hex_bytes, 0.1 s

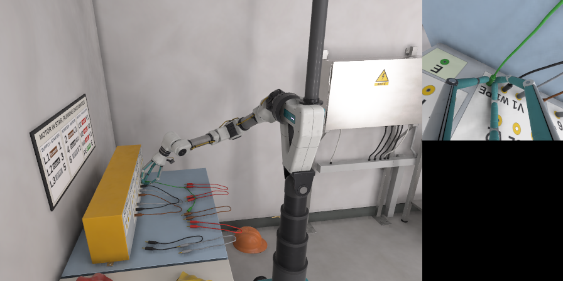R -388 764 1375, -59 81 -3, 5 0 -100, 10, tips 0 -16 198, 10 6 198, -1 7 195. Base. Camera 1675, -1 36 93, 100 3 0

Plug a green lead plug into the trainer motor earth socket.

8088067AC800800800EE0800800800800800800800800800800800800
